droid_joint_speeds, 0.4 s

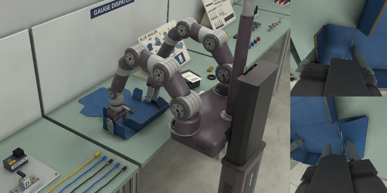R joints 2 36 34 83 34 33 -31, 469 -132 53, -1 31 -95, -1 -95 -31, 50. L joints -4 42 30 84 7 24 -4, 470 151 15, 0 -5 -100, -2 -100 5, 94. Torso joints 737. Base. Camera -586 1309 1174, 52 -67 -53, -79 -62 2

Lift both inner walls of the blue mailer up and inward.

[0.14, -0.13, -0.07, 0.09, -0.21, 0.09, 0.08, 0.04, 0.00, 0.00, 0.00, 0.00, 0.00, 0.00, 0.00, 0.00, 0.000, 0.000, 0.000, 0.000]
